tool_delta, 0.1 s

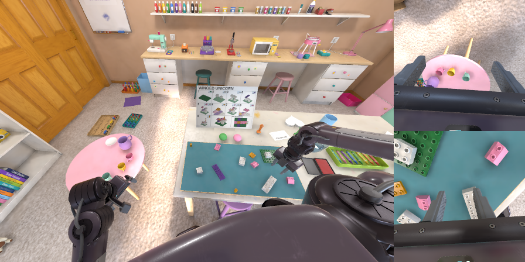R 426 644 315, 0 100 0, 51 0 -86, 44. L -303 573 167, -7 96 26, -54 18 -82, 110. Base. Head -22 48. Camera 731, 0 74 67, 100 0 0

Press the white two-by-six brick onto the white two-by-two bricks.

R460518509499499482500 L500500500 B500500500 E500500
